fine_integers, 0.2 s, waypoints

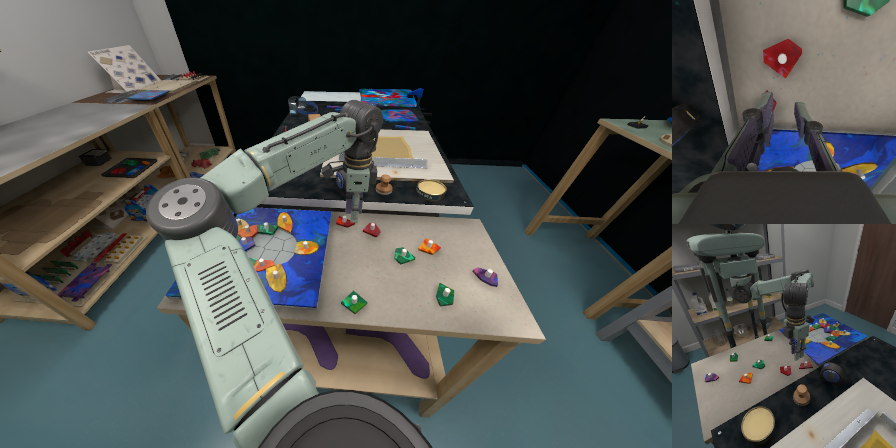R 761 2 73, 0 1 -100, -100 -7 0, 27. Base. Camera 239 7 494, 74 6 -67, 9 -100 0
76070,194,7271,-22912,21443,58,2728,0,0,0

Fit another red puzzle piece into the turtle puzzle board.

76650,-4171,6871,-22287,22173,-46,2728,0,0,-1
